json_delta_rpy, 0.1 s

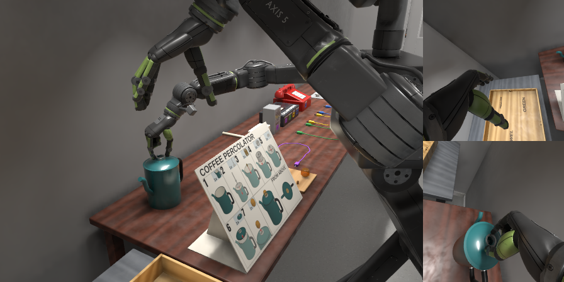R 648 -157 966, 3 0 -100, 87 49 3, 20, tips 14 20 125, 15 65 126, 6 45 62, -10 43 56, -22 42 51. L 490 309 1284, 0 0 -100, -100 0 0, 96, tips 15 12 123, 21 -106 124, 4 -106 125, -13 -107 122, -28 -104 102. Base. Camera 391 873 1441, 7 -92 -38, -100 -6 -3

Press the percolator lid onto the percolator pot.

{"right": {"position": {"x": -0.1, "y": 0.2, "z": 6.6}, "grip": 0.30, "thumb": {"thumb_x": 0.1, "thumb_y": -4.7, "thumb_z": 0.0}, "index": {"index_x": 0.0, "index_y": 7.3, "index_z": -0.4}, "middle": {"middle_x": 0.0, "middle_y": -0.5, "middle_z": 2.5}, "ring": {"ring_x": 0.1, "ring_y": -1.1, "ring_z": 2.1}, "little": {"little_x": 0.0, "little_y": -0.2, "little_z": 1.2}}}
